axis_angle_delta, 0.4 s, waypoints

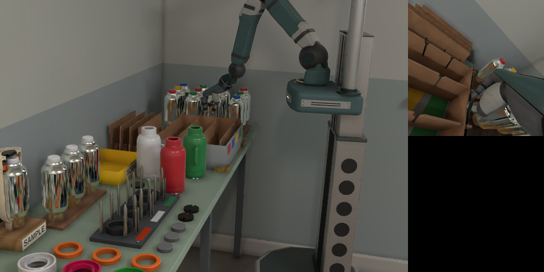R 479 -200 136, 4 -2 -100, 89 -46 4, 4, tips 15 33 124, 16 60 125, 6 44 75. Base. Camera 312 2149 689, 8 -96 -27, -100 -9 4

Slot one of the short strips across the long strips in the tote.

position: 0.0 0.0 -2.0; rotation: -0.67 0.42 -0.61 0.1; gripper: 0.4; thumb: 0.0 0.0 0.0; index: 0.0 0.0 0.0; middle: 0.0 0.0 0.0
base: 0.0 0.0 0.0
